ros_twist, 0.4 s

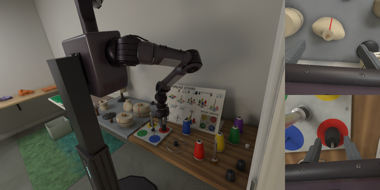R 368 -121 63, 0 0 -100, 100 2 0, 46. L 446 423 292, 0 0 -100, 0 100 0, 110. Base. Camera -304 -656 645, 64 67 -37, 68 -72 -14

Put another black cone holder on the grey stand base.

right_twist: {linear: {x: 0.008, y: -0.022, z: 0.143}, angular: {x: -0.01, y: 0.00, z: -0.01}}
right_gripper: {position: 0.054}
left_twist: {linear: {x: 0.000, y: 0.000, z: 0.000}, angular: {x: 0.00, y: 0.00, z: 0.00}}
left_gripper: {position: 0.110}
cmd_vel: {linear: {x: 0.000, y: 0.000}, angular: {z: 0.000}}
